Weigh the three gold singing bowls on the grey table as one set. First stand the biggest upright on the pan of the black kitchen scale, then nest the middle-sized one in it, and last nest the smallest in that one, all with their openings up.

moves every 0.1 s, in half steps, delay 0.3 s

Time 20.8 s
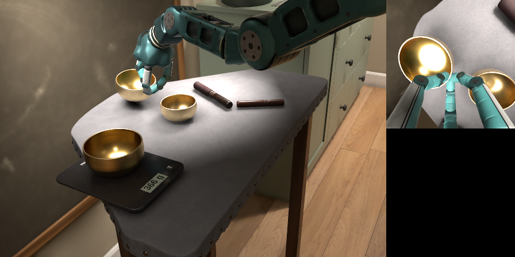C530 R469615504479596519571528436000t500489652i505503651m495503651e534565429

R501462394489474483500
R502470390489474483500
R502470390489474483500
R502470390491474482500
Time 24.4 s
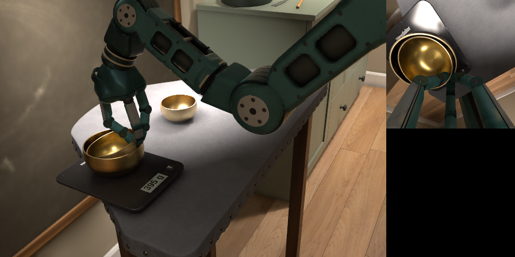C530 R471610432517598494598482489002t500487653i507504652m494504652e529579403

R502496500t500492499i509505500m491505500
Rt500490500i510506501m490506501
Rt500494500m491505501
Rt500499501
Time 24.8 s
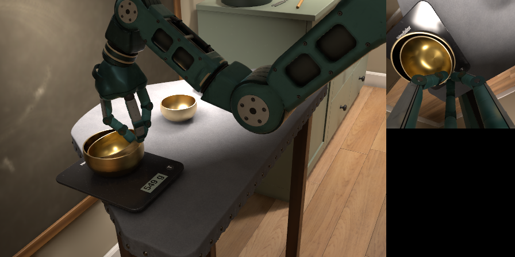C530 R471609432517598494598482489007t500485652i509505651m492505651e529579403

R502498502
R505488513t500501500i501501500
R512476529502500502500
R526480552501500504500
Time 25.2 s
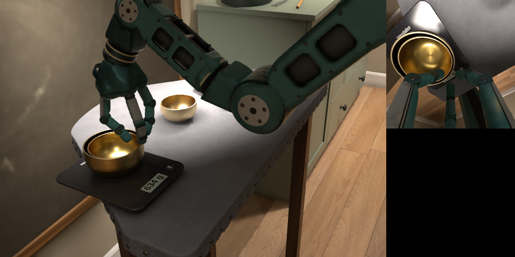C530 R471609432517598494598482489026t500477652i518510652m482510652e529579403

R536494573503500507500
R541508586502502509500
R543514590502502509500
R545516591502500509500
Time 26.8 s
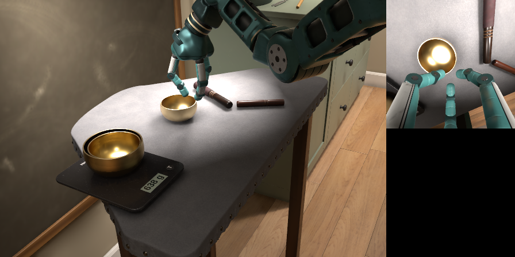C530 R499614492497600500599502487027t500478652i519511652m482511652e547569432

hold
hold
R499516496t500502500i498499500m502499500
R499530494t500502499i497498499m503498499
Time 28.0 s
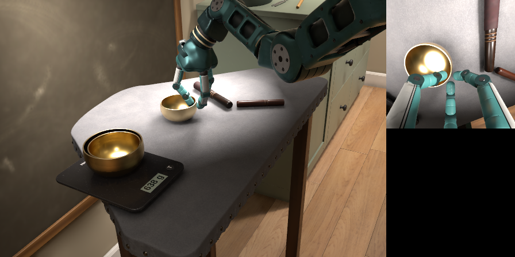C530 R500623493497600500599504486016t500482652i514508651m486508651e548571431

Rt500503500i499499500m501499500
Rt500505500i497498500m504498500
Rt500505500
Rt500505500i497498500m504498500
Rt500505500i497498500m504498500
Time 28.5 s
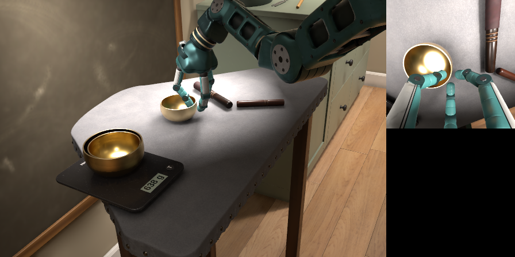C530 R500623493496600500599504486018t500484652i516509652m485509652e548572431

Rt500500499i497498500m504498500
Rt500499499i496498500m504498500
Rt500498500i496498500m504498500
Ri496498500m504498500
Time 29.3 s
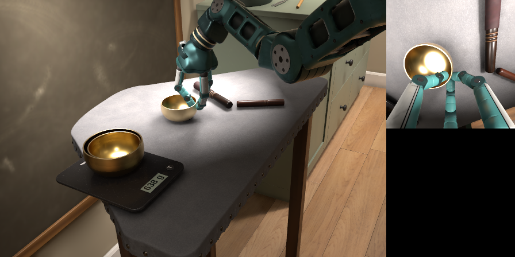C530 R500623493497600500599504486005t500486653i508505653m493504653e548572431

Rt500516491i481489485m522488485
R500498500t500518490i479488483m524486483
R500486500m522487483
R498470498t500517491i479488484m523487483
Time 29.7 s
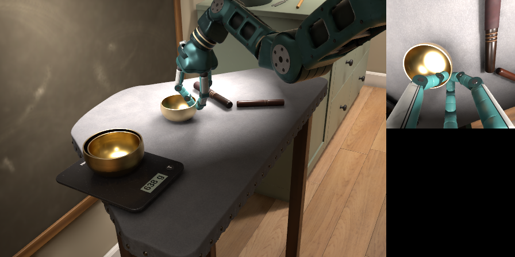C530 R500623493496600500599504486000t500488652i506503652m494503652e548572431

R496450491500500498500t500517490i478487483m523486482
R490436480499500496500t500518490i478487482m524486481
R477430461499498494500t500520488i475486479m527485478
R467432440498500491500t500522486i473484476m529483475
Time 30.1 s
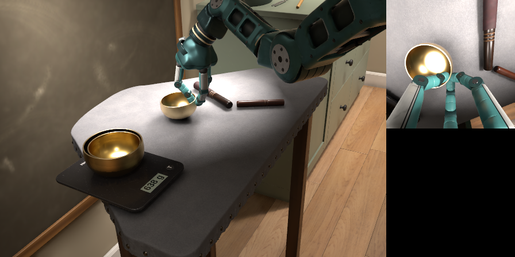C530 R500618492497600500599503486000t500489652i506503652m495503652e548571431

R461444423498500489500t500523485i472484475m530483474
R455456411498500489500
R452466406498500489500t500522486
R450468406498500491500i473484476
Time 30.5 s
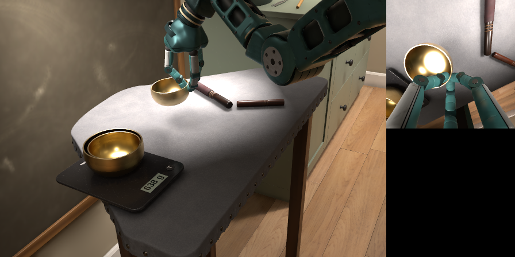C530 R494604481503600500599497486000t500489651i505503652m495503652e542572427

R452468406498500491500m528484475
R452468404498500491500
R450472404498500489500
R450478406498500489500
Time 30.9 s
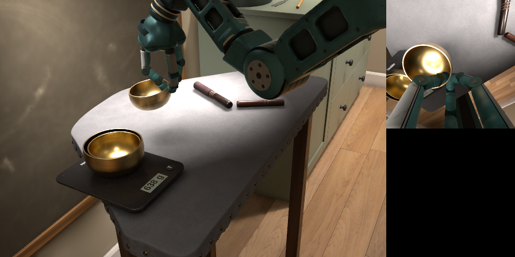C530 R484598461510599499599490486000t500489651i504502651m496502651e534573419

R455490413498500491500
R463502423499500494500
R471514441499500496500
R479518461498500498500
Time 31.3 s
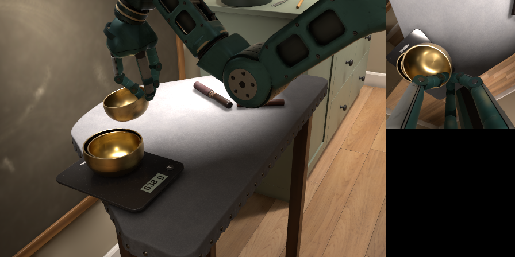C530 R474593441518598498597482487000t500489651i504502650m496502652e525572410

R490512482
hold
hold
hold
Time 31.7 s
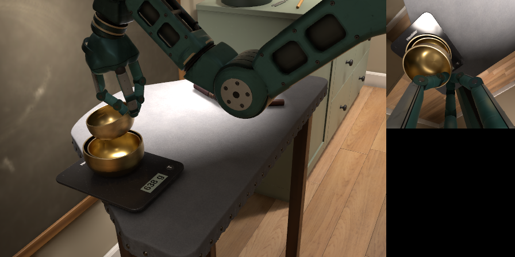C530 R469596432521598497597479487000t500489651i504502650m496502652e522573404

R500506500497502495500
R498516500494504491500
R496524501494504491500
R496530501493504493500
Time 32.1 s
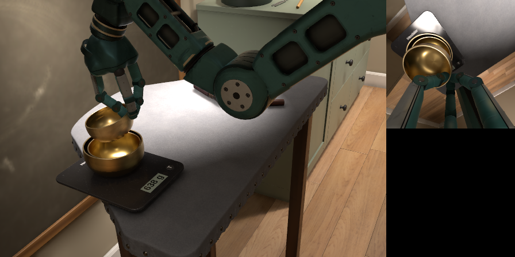C530 R469597432522598496597478486000t500489651i504502650m496502652e522573405

R500532500t500523485
R502532500498502498500
R502530500
R500526500t500523486
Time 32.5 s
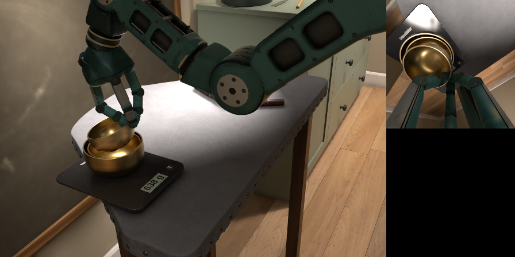C530 R469604432528596491595471485000t500489651i504502650m496502652e521572405

R500522500
R500516500
R500512500
R500510500
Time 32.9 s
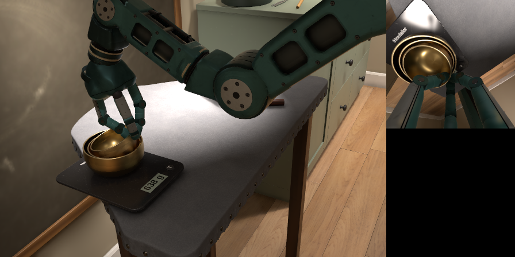C530 R469609432528595491594470484000t500489652i504502650m496502652e522573404

hold
hold
hold
Rt500512494i486492490m516491489
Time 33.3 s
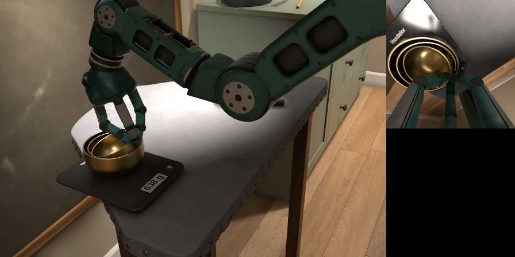C530 R469612432528595491594471485000t500488652i504502650m496502652e523574404

R500494500t500499500i499500500m501500500
R502492500i500500499m500500499
R504490499t500498500i500500499m500500499
R504492499t500499499i500500499m500500498
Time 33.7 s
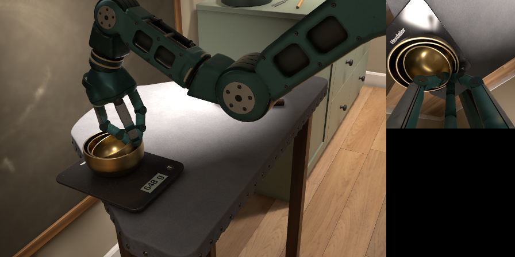C530 R469611432528596491594471485000t500488652i505503651m494503653e523574404

R502494500t500498500i501501500m500500499
R502498500t500492500i509505500m491505499
Rt500491501i511506501m489506500
Rt500495500
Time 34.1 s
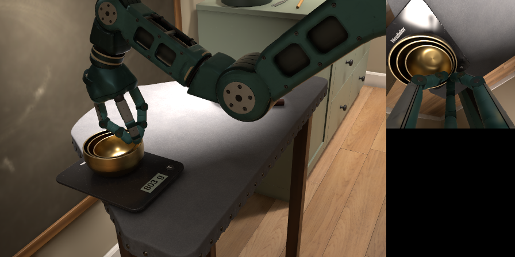C530 R469609432528596491594471484005t500485652i507504651m492505652e523574404

Ri506503501
R500496500t500499500i504502501m496502500
R507482497502498502500t500493500i508505501m493504500
R513466495503496507500t500487500i512507500m489507500
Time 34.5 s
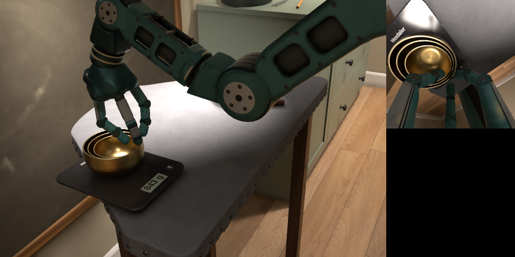C530 R469609432528596491594471484025t500478652i517510652m482510652e523574404

R524458493503490515500t500484500i515509500m485508500
R535454489505486524500t500485500i514508500m486508500
R546454487506484530500
R550456486504484529500
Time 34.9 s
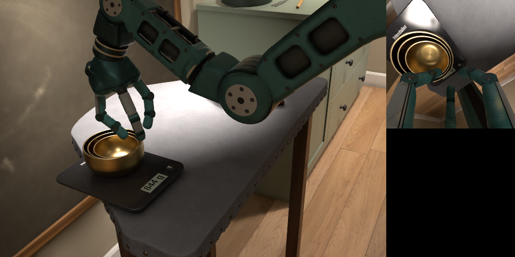C530 R472604431523597493596477488050t500466652i528516652m472516652e525576404

R548462485503484527500
R542470486501486523500
R533478490500488518500
R524484493500492512500
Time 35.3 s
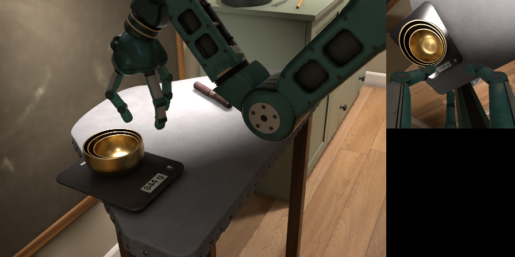C530 R481595429502600499600498498070t500457652i537521652m463522652e535584402

R513492497499496506500
R504498499500498502500
hold
hold
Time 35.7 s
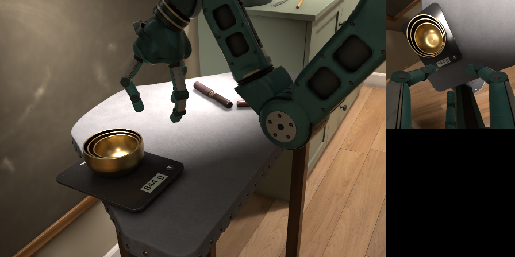C530 R486591427491600500600509505070t500457652i537522652m462522652e541587402

hold
hold
hold
hold
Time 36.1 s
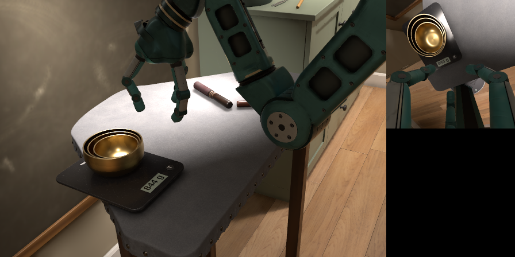C530 R486591427491600500599509505070t500457652i537522652m462522652e541587402

hold
hold
hold
hold
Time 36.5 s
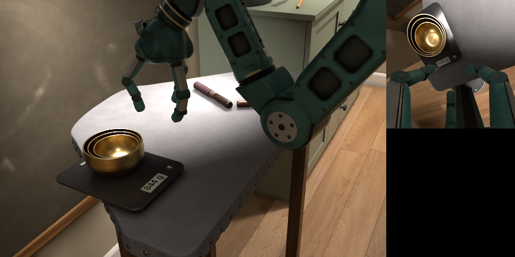C530 R486591427491600500599509505070t500457652i537522652m462522652e541587402

hold
hold
hold
hold
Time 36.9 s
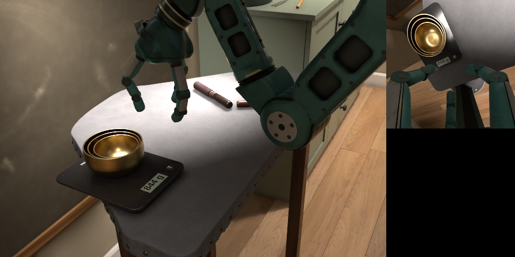C530 R486591427491600500599509505070t500457652i537522652m462522652e541587402

done
